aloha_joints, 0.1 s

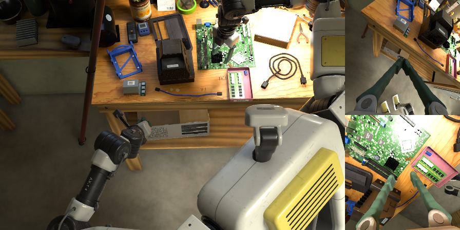R joints 150 47 -119 101 -75 12 51, 597 -386 998, 10 -1 -99, -99 -1 -10, 47. L joints 103 35 -68 118 -66 -28 -42, 604 48 993, 46 -53 -71, -44 -83 33, 0. Torso joints 401. Camera -35 404 2258, 40 -31 -86, -70 -71 -7
[1.805, 0.608, -1.178, 2.058, -1.145, -0.481, -0.739, 0.00, 2.611, 0.818, -2.079, 1.759, -1.317, 0.218, 0.887, 0.38, 0.401]

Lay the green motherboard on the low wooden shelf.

[1.804, 0.610, -1.178, 2.059, -1.143, -0.479, -0.740, 0.00, 2.578, 0.788, -2.069, 1.685, -1.334, 0.229, 1.000, 0.40, 0.401]
